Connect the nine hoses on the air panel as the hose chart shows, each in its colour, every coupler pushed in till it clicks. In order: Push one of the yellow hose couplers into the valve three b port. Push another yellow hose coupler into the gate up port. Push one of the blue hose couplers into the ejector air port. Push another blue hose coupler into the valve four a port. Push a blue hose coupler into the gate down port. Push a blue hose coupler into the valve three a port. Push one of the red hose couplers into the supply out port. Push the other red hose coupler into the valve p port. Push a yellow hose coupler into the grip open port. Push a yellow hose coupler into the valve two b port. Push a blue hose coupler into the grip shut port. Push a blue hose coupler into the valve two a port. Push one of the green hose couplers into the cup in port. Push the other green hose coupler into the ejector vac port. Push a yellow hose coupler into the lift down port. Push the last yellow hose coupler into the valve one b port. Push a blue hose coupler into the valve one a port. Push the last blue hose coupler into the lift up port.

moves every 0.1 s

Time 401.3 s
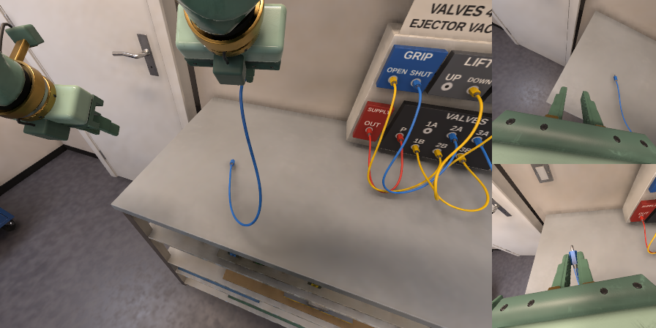C546 R500540334510570571599500487014e568499290 L433564331507582557599500488028e373551268 E500546

R536533499489503502500
R533530499490503501500
R527525499492503501500e525519504
R522519499494502501500
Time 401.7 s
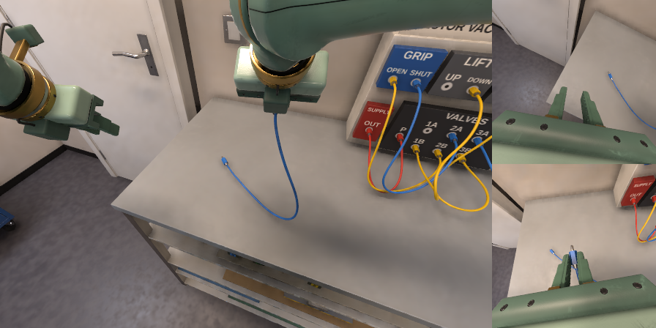C546 R513552333511579560599500483014e581507292 L433564331507582557599500488028e373551268 E500546

R513511500496501500500
R504503500
hold
hold
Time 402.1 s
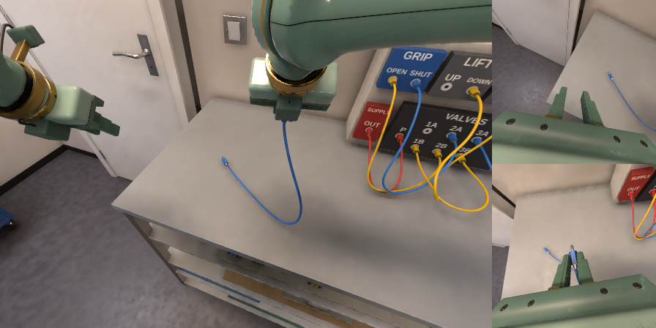C546 R518557334511582556598499481014e584509293 L433564331507582557599500488028e373551269 E500546

hold
hold
R500499499
L502502501500499500500
